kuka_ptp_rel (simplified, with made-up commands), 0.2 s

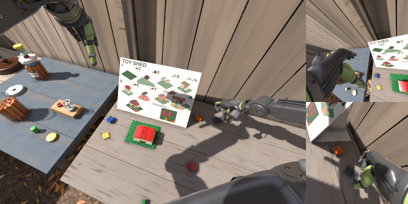R joints 31 90 -69 99 71 -17 17, 391 -480 57, -1 2 -100, 100 10 -1, 27, tips 16 18 106, 16 76 108, 6 43 74, -10 40 66, -21 39 60. L joints 104 24 -74 94 -111 97 -114, 528 55 431, 0 0 -100, -100 0 0, 96, tips 15 12 123, 21 -106 124, 4 -106 125, -13 -107 122, -28 -104 102. Torso joints 429. Base. Camera 97 -23 654, 62 -17 -77, -26 -96 0

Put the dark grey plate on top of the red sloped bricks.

R: PTP_REL {A1 -0.98, A2 -2.23, A3 -0.28, A4 -3.36, A5 -4.13, A6 1.43, A7 5.26}
R: GRIP(26.2)
L: PTP_REL {A1 0.00, A2 0.09, A3 0.03, A4 0.12, A5 0.02, A6 0.02, A7 0.03}
